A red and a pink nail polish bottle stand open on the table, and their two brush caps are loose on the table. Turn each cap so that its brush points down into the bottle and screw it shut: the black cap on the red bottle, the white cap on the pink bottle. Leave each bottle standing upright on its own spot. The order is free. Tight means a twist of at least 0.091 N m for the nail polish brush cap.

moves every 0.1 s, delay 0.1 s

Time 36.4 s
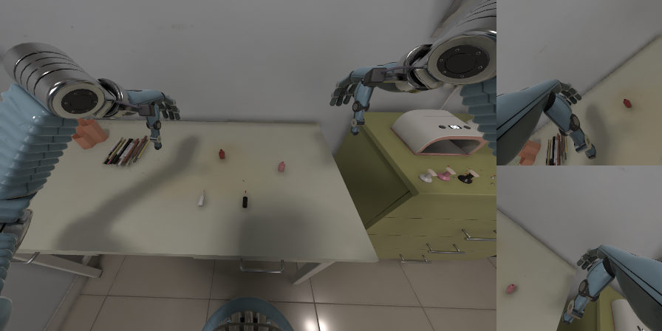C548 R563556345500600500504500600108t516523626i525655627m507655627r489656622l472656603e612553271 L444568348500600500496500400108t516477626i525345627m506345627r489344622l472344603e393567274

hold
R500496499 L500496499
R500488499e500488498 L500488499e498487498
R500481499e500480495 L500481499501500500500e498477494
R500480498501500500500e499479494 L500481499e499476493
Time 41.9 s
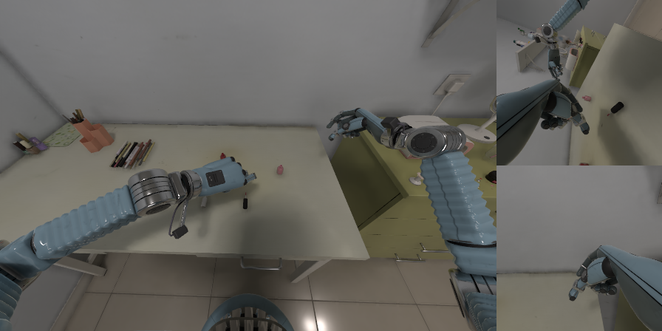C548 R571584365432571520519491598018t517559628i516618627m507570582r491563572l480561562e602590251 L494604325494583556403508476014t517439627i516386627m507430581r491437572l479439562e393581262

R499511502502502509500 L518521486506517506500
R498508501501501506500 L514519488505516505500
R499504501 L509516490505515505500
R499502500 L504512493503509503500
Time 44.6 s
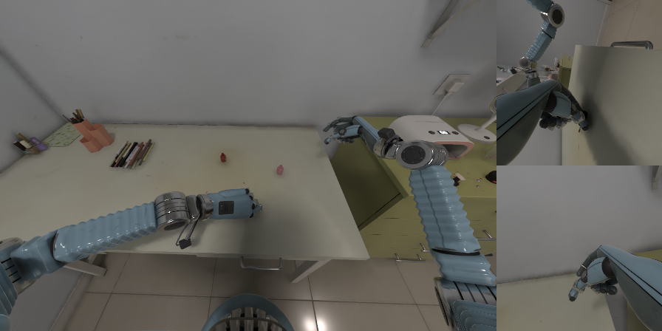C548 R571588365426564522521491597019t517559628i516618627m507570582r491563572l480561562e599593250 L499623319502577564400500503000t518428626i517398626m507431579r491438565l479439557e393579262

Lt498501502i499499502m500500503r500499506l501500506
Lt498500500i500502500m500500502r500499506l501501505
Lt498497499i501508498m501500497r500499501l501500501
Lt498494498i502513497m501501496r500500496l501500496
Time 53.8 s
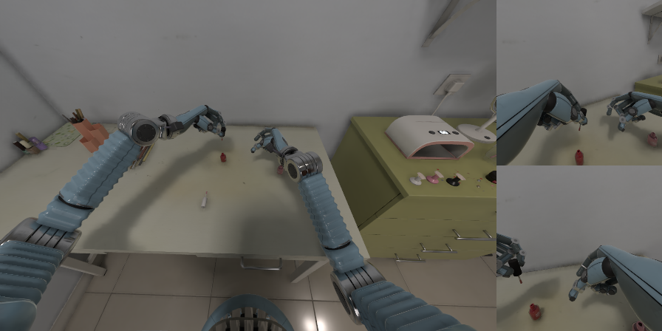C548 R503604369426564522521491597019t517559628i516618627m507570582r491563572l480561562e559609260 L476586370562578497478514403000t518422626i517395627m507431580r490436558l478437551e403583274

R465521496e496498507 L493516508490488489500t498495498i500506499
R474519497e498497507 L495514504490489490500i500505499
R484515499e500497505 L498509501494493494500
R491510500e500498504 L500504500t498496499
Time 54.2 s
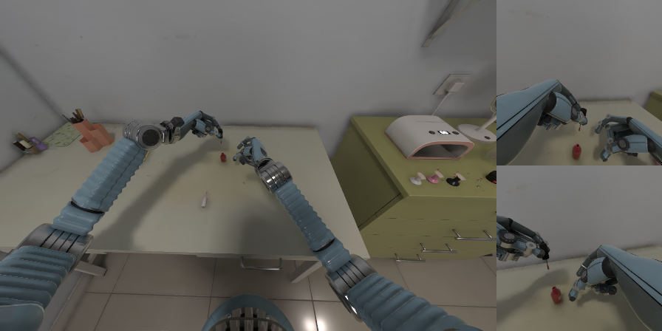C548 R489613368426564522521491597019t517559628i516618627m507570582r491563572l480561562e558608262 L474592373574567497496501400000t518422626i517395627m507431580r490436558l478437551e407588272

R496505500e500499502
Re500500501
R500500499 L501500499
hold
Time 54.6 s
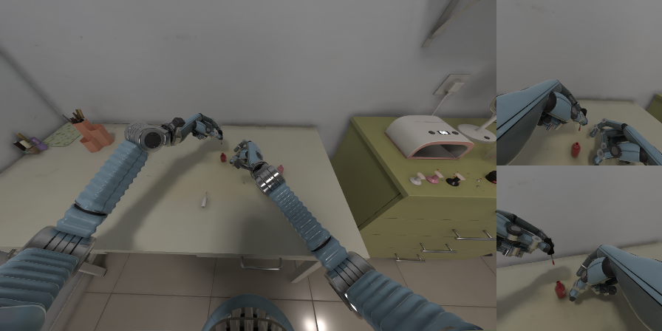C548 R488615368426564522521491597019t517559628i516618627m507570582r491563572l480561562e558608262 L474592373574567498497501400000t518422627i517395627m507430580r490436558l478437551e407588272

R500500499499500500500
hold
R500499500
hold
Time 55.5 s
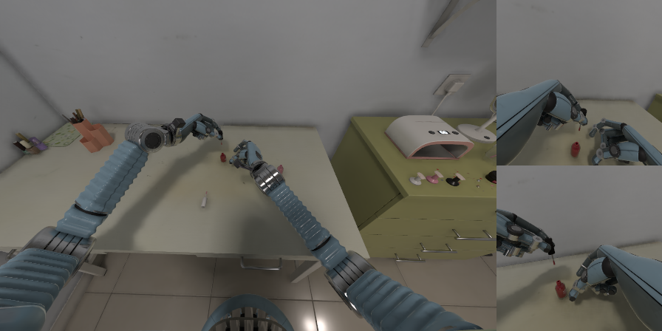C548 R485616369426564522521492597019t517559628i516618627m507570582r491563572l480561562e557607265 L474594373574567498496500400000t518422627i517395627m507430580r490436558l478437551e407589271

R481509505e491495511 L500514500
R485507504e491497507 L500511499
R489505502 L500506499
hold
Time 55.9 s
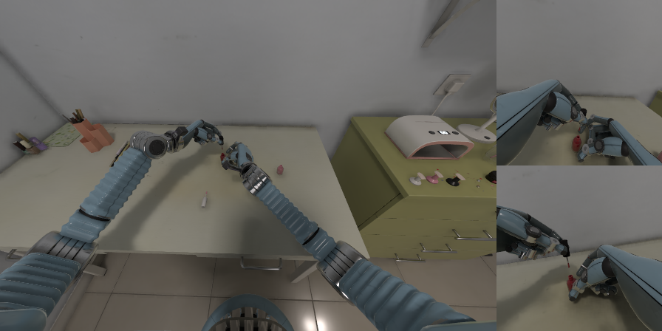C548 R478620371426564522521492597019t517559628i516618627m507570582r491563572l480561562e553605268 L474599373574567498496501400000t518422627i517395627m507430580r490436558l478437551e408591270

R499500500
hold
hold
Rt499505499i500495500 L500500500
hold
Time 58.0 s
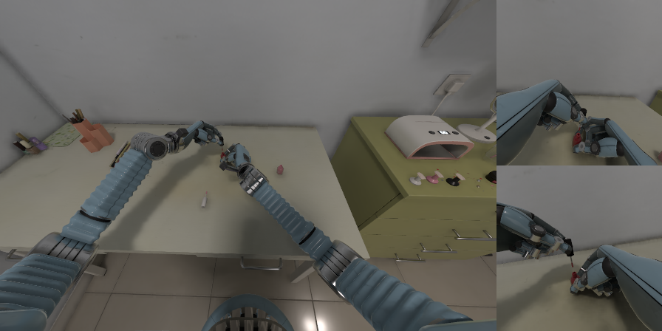C548 R477620371426564522521491597000t518572628i516607627m506565581r491561563l479561555e552605268 L474600373574567498496501400000t518422626i517395627m507430579r490436558l478437551e408591270

Rm501499496r500501497l500500497
hold
hold
Rm501499496r499501498l500501498
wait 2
Rr500502499 L500503498501500499500
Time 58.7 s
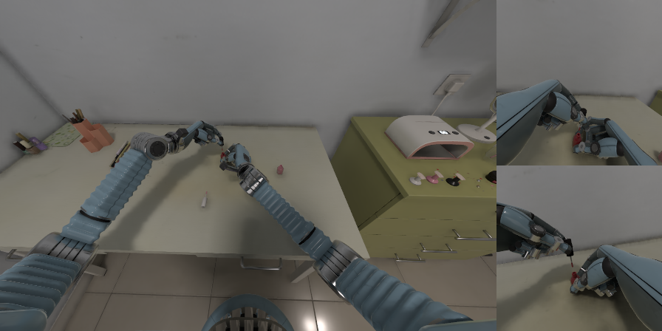C548 R477621371426564522521492597000t518572628i516607627m506565581r490562559l478563551e552605268 L474600373574567498496501400000t518422626i517395627m507430579r490436558l478437551e408591270

L499506496503500499500
L499506496504500498500
L499504498504500498500
L500505499503500499500
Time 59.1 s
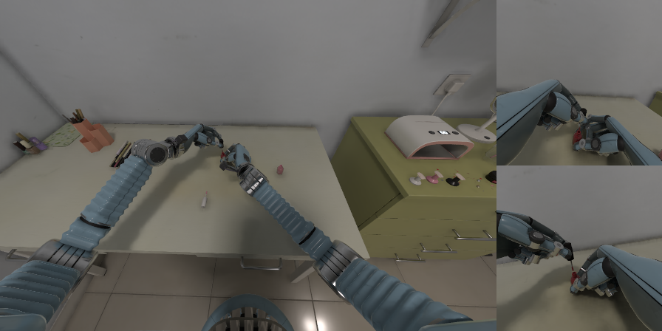C548 R477621371426564522521492597000t518572628i516607627m506565581r491564558l478562551e552605268 L473602372576565501496506400000t518422626i517395627m507430579r490436558l478437551e408593266

L501505499
L501505499
L500504500
L500503500
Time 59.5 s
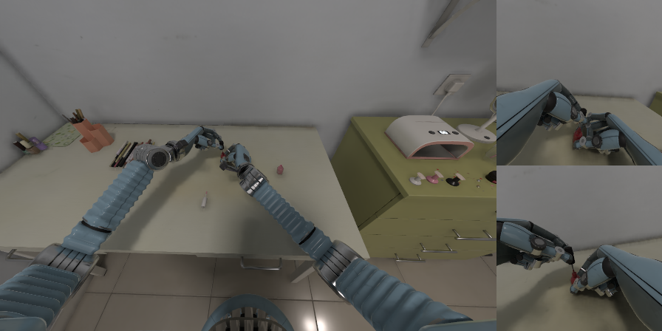C548 R477621371426564522521492597000t518572628i516607627m506565581r491564558l478562551e552605268 L473604372576565502496507400000t518422626i517395627m507430579r490436558l478437551e408594265

hold
hold
Rt498517494
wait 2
L500493500
L500488500
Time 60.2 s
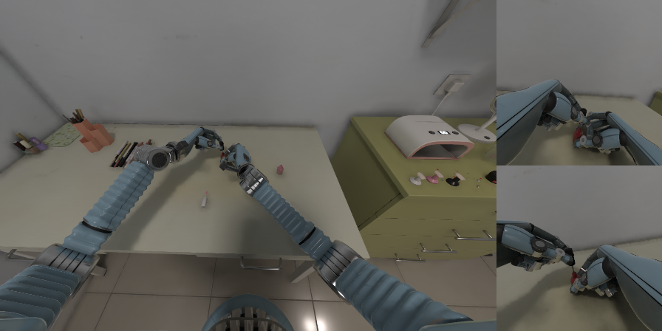C548 R477621371426564522521492597000t518572628i516607627m506564581r491564558l478562551e552605268 L474604372576565502496507400000t518422626i517395627m507430579r490436558l478437551e408594265

L500489500
L500493500
hold
hold
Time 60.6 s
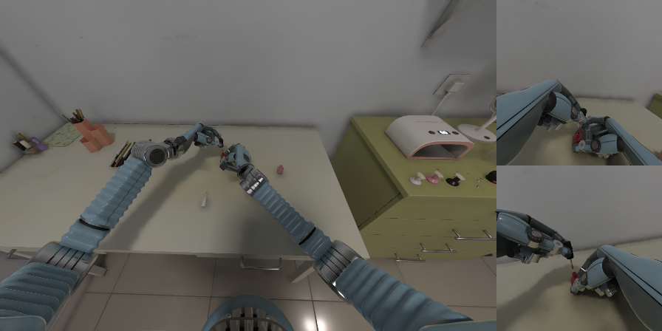C548 R477621371426564522521492597000t518572628i516607627m506564581r491564558l478562551e552605268 L473600372576565502496507400000t518422626i517395627m507430579r490436558l478437551e408593266

hold
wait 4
L500502499
L501504499
L501504500
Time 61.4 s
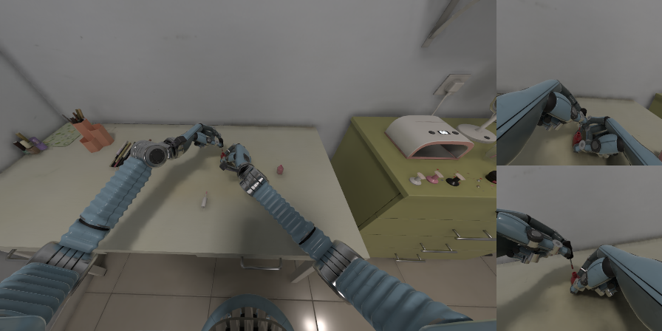C548 R477621371426564522521492597000t518572628i516607627m506564581r491564558l478562551e552605268 L474601372576565502496507400000t518422626i517395627m507430579r490436558l478437551e408593266

L500504500
L500504500
L500505500
L500505500
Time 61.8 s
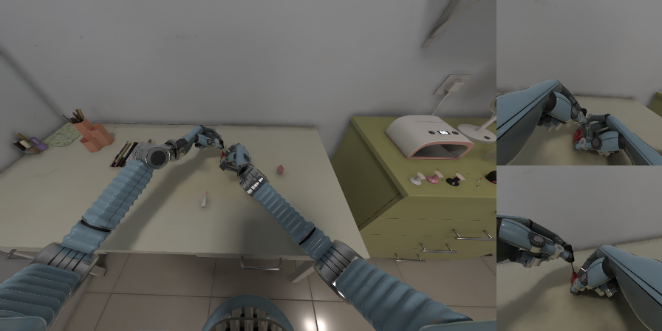C548 R477621371426564522521492597000t518572628i516607627m506564581r491564558l478562551e552605268 L473603372576565502496507400000t518422626i517395627m507430579r490436558l478437551e408594265

L500504500
hold
L500501499
hold
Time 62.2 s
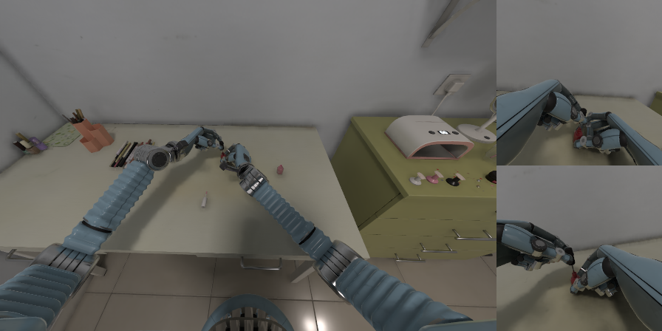C548 R477621371426564522521492597000t518572628i516607627m506564581r491564558l478562551e552605268 L473605372576565502496507400000t518422626i517395627m507430579r490436558l478437551e408594265

hold
hold
L501503500
L501507500
L500510500
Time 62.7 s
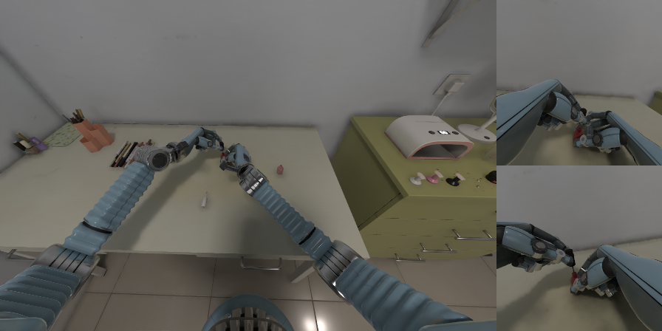C548 R477621371426564522521492597000t518572628i516607627m506564581r491564558l478562551e552605268 L474606372576565502496507400000t518422626i517395627m507430579r490436558l478437551e409594265

L500511499
L501510499
L501508500
L500506500
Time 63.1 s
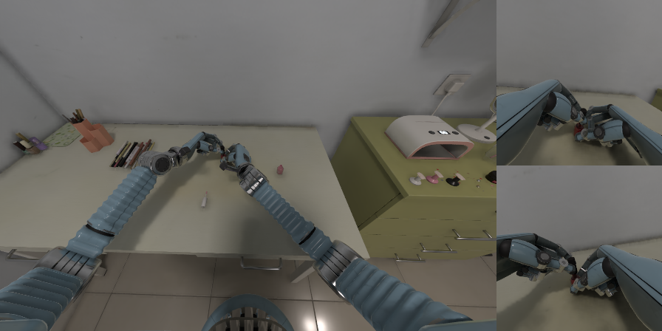C548 R477620371426564522521492597000t518572628i516607627m506564581r491564558l478562551e552605268 L474610372576565502496507400000t518422626i517395627m507430579r490436558l478437551e409595264

L500504500
Rt497518494i504478495
hold
hold
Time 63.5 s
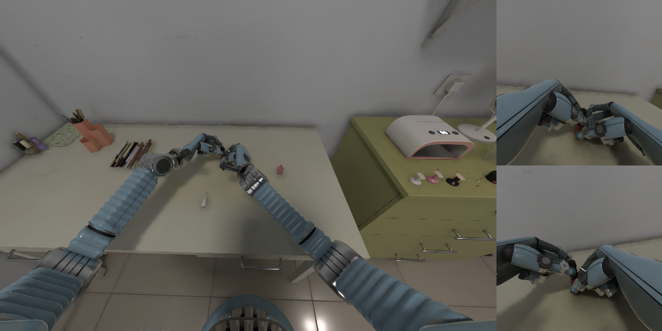C548 R477620371426564522521492597000t517572628i517607627m506565581r491564558l478562551e552605268 L474611372576565502496507400000t518422626i517395627m507430579r490436558l478437551e410595264

Lt497497499i500503501
Lt496508502i500490503m500497505r499500501
Lt497527504i502474504m499479534r500500502l501500502
Lt498546501i505461501m498447549r500501508l502502504
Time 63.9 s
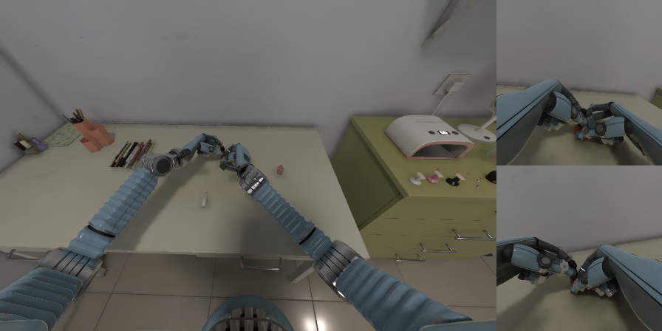C548 R477620371426564522521492597000t517572628i517607627m506565581r491564558l478562551e552605268 L474612372576565502496507400009t516431629i517383630m506427589r490436558l478437551e410596264

L500500500t499541499i508464497m499428539r500503509l501501506
Lt501528497m501444515r500501510l501501508
Lt501512498i504489498m502471501l501500504
Lt501507498i502495499m502483497r500498504l501500502
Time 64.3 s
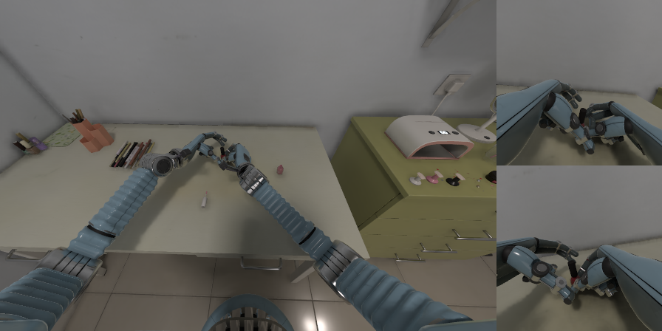C548 R477620371426564522521492597000t517572628i517607627m506565581r491564558l478562551e552605268 L474612372576565502496507400105t516473628i525347628m506356629r491438570l479439559e410596264

Lt500503499m501489498r500499502l501500502
Lt500503499
hold
Ll500500502
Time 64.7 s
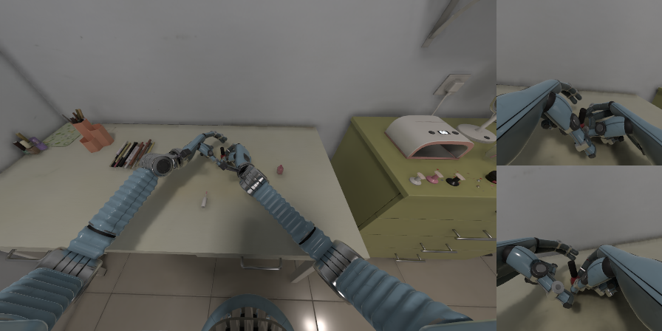C548 R477620371426564522521492597000t517572628i517607627m506565581r491564558l478562551e552605268 L474612372576565502496507400108t516477627i526345627m507345627r491437572l480439561e410596264

hold
L501499499499499503500t500492501i500512500m500512500
L502497499498497510500t500490502l501500500
L503494500498496515500t500489500i500512500m500512500
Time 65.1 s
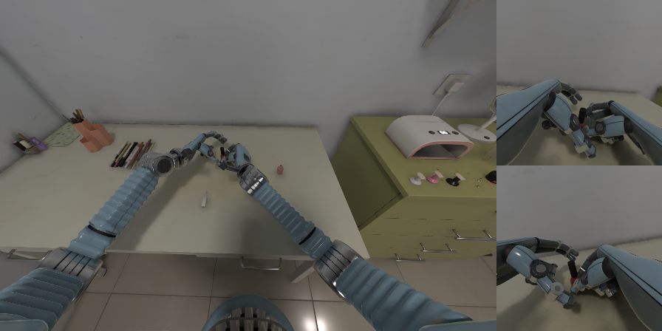C548 R477620371426564522521492597000t517572628i517607627m506565581r491564558l478562551e552605268 L474611371571570502498505400100t516471627i526355627m507355627r491437572l479439563e410596264

L503492500498495516500t500489500i500512500m500512500
L502492500497495516500t500489500i500512500m500512500
L503491500497495516500i500512500m500512500
L504491501497495517500i500512500m500512500
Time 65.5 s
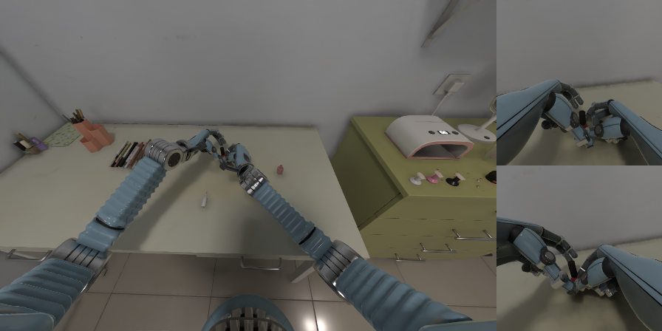C548 R477620371426564522521492597000t517572628i517607627m506565581r491564558l478562551e552605268 L474609371552585504505502400075t516460629i526369627m507369627r491437572l480439562e414595270

L504491501497495517500t500495498i500512500m500512500
L504491501497495516500t500495500i500512500m500512500
L505492501497495516500t500489500i500512500m500512500
L506493501497496516500t500488500i500505500m500505500
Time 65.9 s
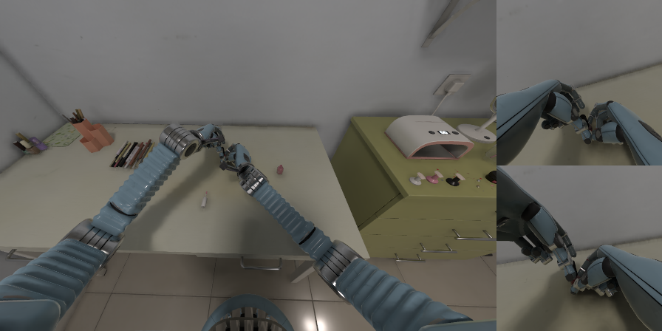C548 R477620371426564522521492597000t517572628i517607627m506565581r491564558l478562551e552605268 L475606372530595504513500401052t516453628i526384627m507384627r491437572l480439562e419591279

L506494501497496516500t500488500i500505500m500505500
L505496501497495517500t500488499
L505498501497495517500t500489499
L504498501497487512500t500501500
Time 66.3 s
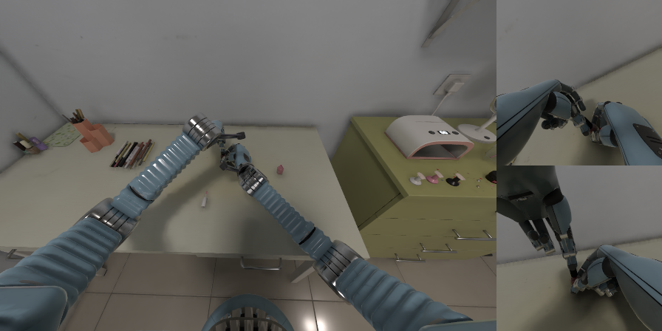C548 R477620371426564522521492597000t517572628i517607627m506565581r491564558l478562551e552605268 L476604372505600501521500402032t516438627i526389627m507389627r491437572l480439562e426586289

L501499501498473505500t500499500i500503499m500503499r500500497l500500498
Rt499518494i503479495m501499495 L501500500499463502500i500501500m500501500r500500499l501500500e547493520
L501500500500459501500t500493499i500503499m500503499r500500498l501500499
L501498501501460500500t500491499i499504500m500504499r500500496l501500497e563494511
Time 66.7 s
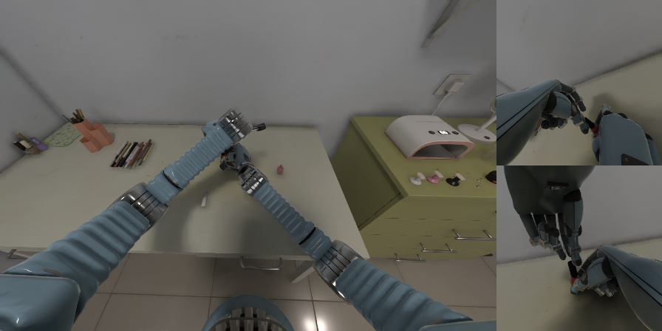C548 R477620371426564522521492597000t517572628i517607627m506565581r491564558l478562551e552605268 L476604372500600500565500424029t516436627i526391627m507391627r491437571l480439562e445583297

L500498501501462499500t500498499i500498500m500498500r500500501l500500501e577499498
L500504499499468500500t500500499i500497501e570496494
L501513497499483501500t500502500l500500502e539497494
R500501500 L501517499l501500501e512503494
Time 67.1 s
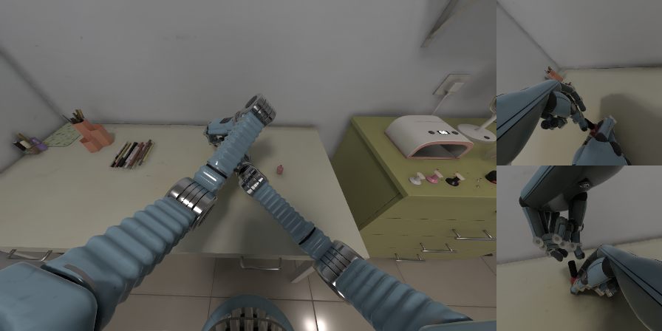C548 R477620371426564522521492597000t517572628i517607627m506565581r491564558l478562551e552605268 L476605372501600500591499459026t516432626i526390627m507389627r491437571l479439562e471582296

L499514500
L500509500500500501500
L500504500
hold
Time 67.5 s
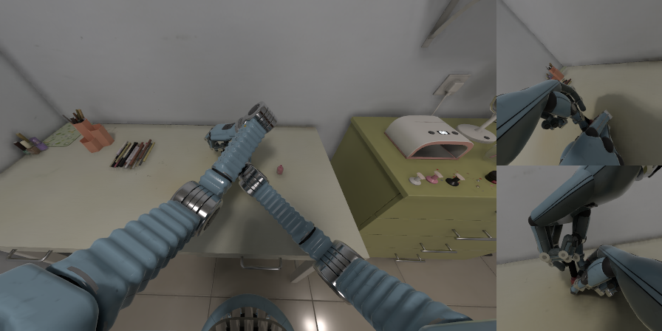C548 R477621371426564522521492597000t517572628i517607627m506565581r491564558l478562551e552605268 L476609372500600500591500459027t516433626i526390628m507389627r491437572l480439562e471583295

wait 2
Lt500497502i500505500m500505500
Lt500495500
Lt500494499i500505500m500505500
Li500505500m500505501
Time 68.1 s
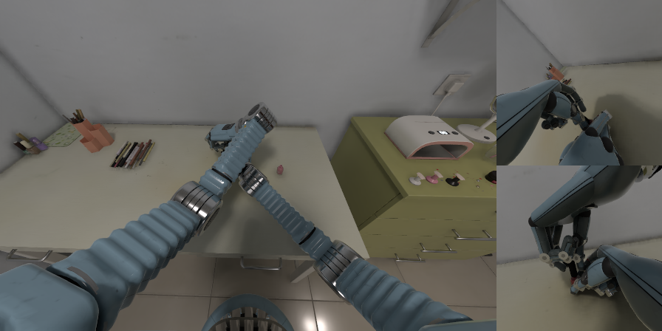C548 R477621371426564522521492597000t517572628i517607627m506565581r491564558l478562551e552605268 L476609372500600500591500459019t516430627i526394628m507393627r491437572l480439562e471583295

Li500505499m500505500
Li500505500m500505500
Lt500504501i500505500m500505500
Lt499505501i500505500m500501500
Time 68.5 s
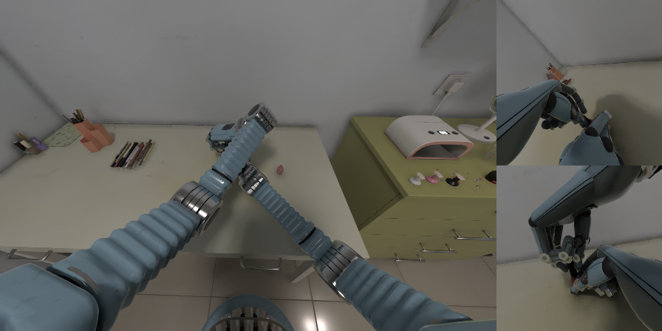C548 R477621371426564522521492597000t517572628i517607627m506565581r491564558l478562551e552605268 L476609372500600500591500459010t517426627i526400627m507399627r491437572l480439562e471583295

Li500505500m500499500
Rt500519494 Lt500498500i500501500m500501499
Lt501489497i499502499m499505499r499500498l500500498
Lt501485495i499504498m499508498r500501496l500500497
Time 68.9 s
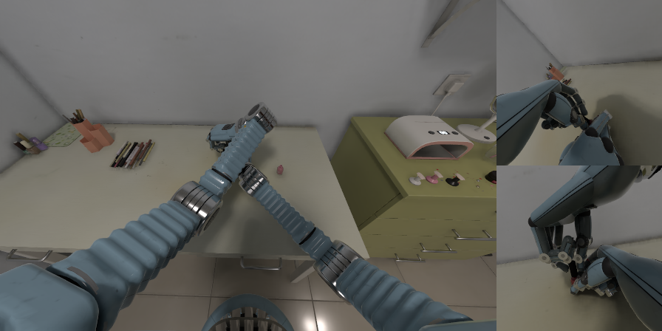C548 R477621371426564522521491597000t517572628i517607627m506565580r491564558l478562551e552605268 L476609372500600500591500459011t516429628i526404627m507400627r491437572l480439562e471583295

Lt501485495i498506498m499508498l501500496
Lt500491497i499504499m500507498r500500496l501500496
L501500500500506500500r500500496l501500497
L501500500500524499500r499500496l500500497e484527481
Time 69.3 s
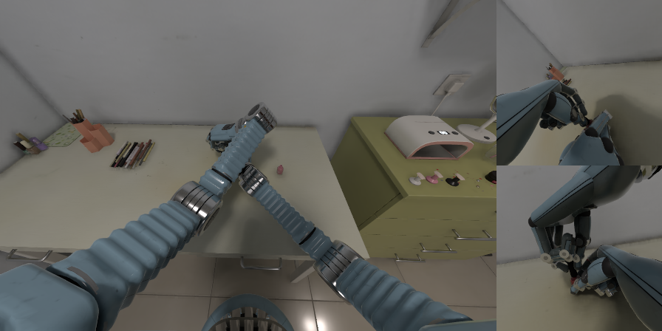C548 R477621371426564522521491597000t517572628i517607627m506566580r491564558l478562551e552605268 L476609372499600500591501458006t516424627i525404627m507400628r491438567l480439558e470584294

L499500500500540499500m500508497r499500496l500500497e464537474
L499500499500546500500t501490496i499505498m499509497r499500496l500500497
L500500500500547500500t501489495i499506498m499510496r500500496l500500497e437519482
L500500499500548500500l500499497
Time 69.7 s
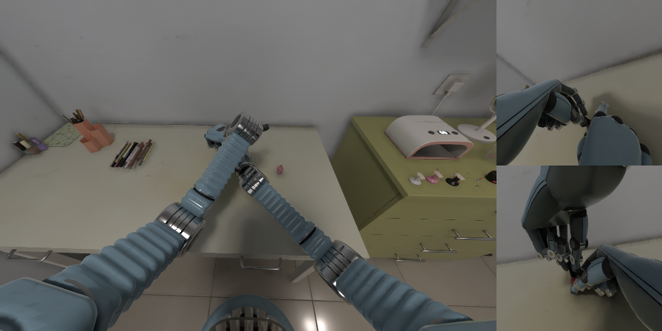C548 R477621371426564522521492597000t517572628i517607627m506566580r491564558l478562551e552605268 L476609373500600500553500415006t516424626i525404627m506400627r490439562l479439554e451597285

L500500499500548499500r500499498e440503485
L500500499500548499500r499498498l500499498
L500500499499548499500t500489496
L499500499499547499500
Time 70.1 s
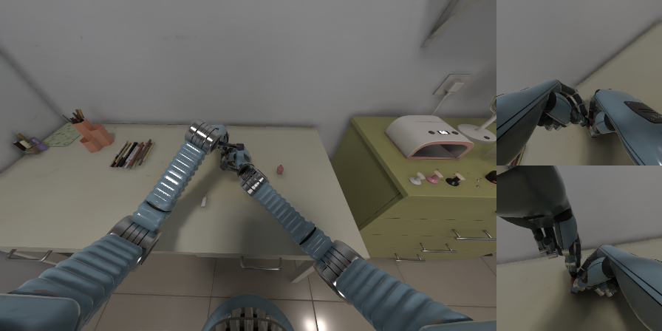C548 R477620371426564521521492597000t517572628i517607627m507566580r491564558l478562551e552605268 L476610372498600500484500401005t517424626i526405627m506400627r490437559l478437551e427595280

L499499500499541498500r500498499
L498498500500523498500
L499498500500507498500
L500498500500501499500
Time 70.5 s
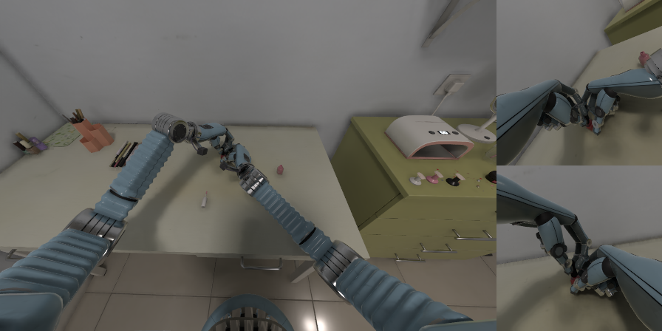C548 R477620371426564521521492597000t517572628i517607627m507566580r491564558l478562551e552605268 L476610372499600500441500419005t516424626i526405627m506400627r490436558l478437551e418589281

hold
hold
hold
hold
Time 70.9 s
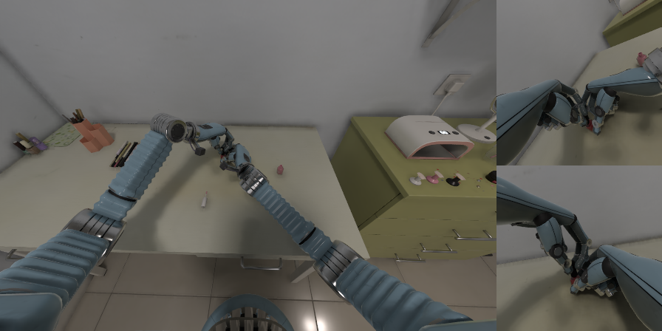C548 R477620371426564521521492597000t517572628i517607627m507566580r491564558l478562551e552605268 L476609372500600500441500419005t516424626i526405627m506400627r490436558l478437551e418589281

L500497500
hold
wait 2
L501497500e491490503
Le478478506
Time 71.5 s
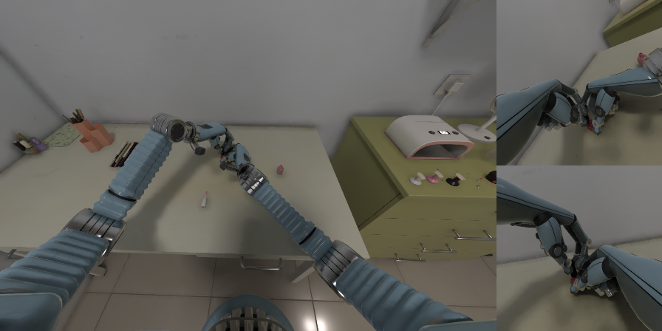C548 R477620371426564522521492597000t517572628i517607627m507566580r491564558l478562551e552605268 L476609372500600500441500419005t516424626i526405627m506400627r490436558l478437551e417587282

Le472469507
Le474466507
L500498499e477464508
Le480464508
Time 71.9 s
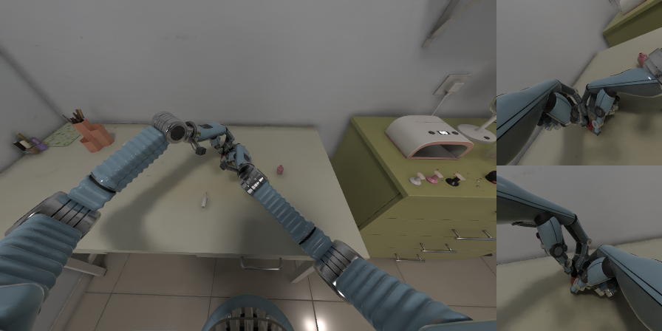C548 R477620371426564522521492597000t517572628i517607627m507566580r491564558l478562551e552605268 L476609372500600501441500419005t516424626i526405627m506400627r490436558l478437551e406574285

Le484463509
Le488463509
Le492465509
Le494464509
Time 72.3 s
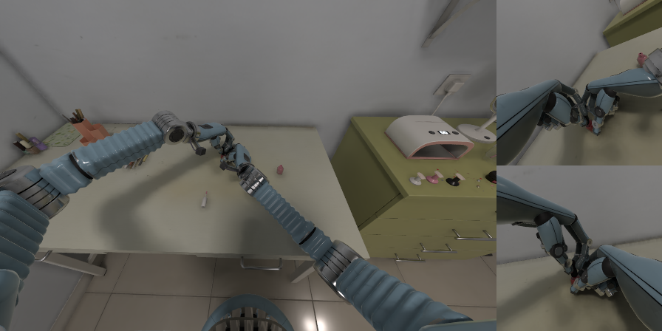C548 R477620371426564522521492597000t517572628i517607627m507566580r491564558l478562551e552605268 L476609372500600501441501419005t516424626i526405627m506400627r490436558l478437551e401558289

Lt499490496m500510496e497464509
L500498499499500500500e499466508
Le502467509
Le504469509
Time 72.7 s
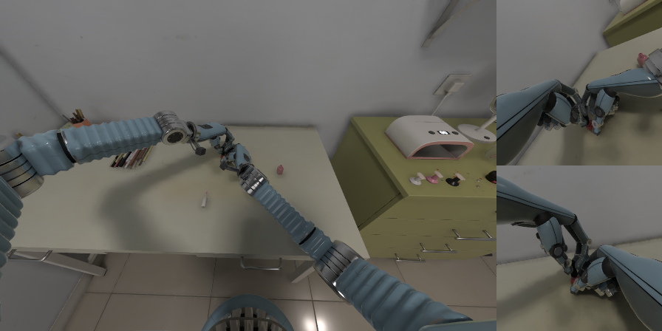C548 R477620371426564522521492597000t517572628i517607627m507566580r491564558l478562551e552605268 L476609372500600500441500419006t515425626i526405627m506400627r490436558l478437551e400544292

Le505470507
L500498499e507471507
Le508472507
Le509474507
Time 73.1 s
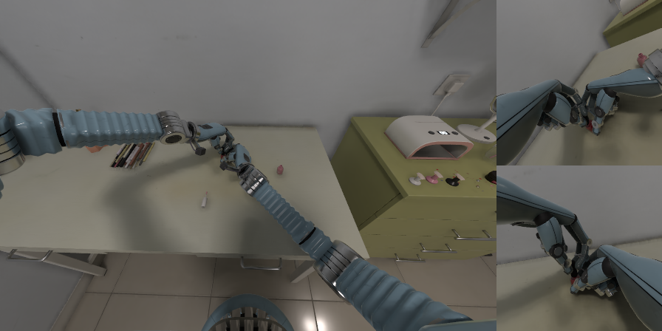C548 R477621371426564522521492597000t517572628i517607627m507566580r491564558l478562551e552605268 L476609372500600501441501419006t515425626i526405627m507400627r490436558l478437551e403533296

Le510477507
Le511476506
L500498499e512478506
Ri503479496 Le511481505
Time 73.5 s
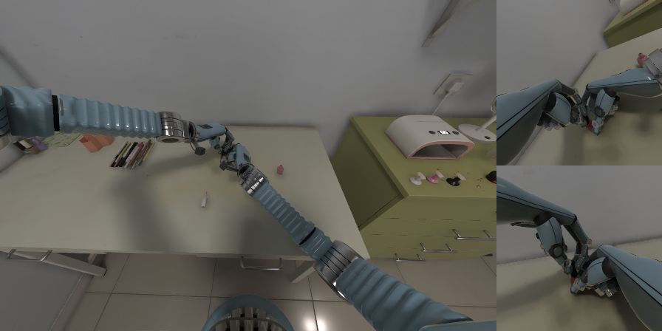C548 R477621371426564522521492597000t517572628i517607627m507566580r491564558l478562551e552605268 L476609372500600501441501419006t515425626i526405627m507400627r490436558l478437551e407524298

Le510486505
Lt501494498i499502499m500507498e509487504
Lt500499500i500501500m500501500
L500498499499499500500t500502500i500498500m500498500
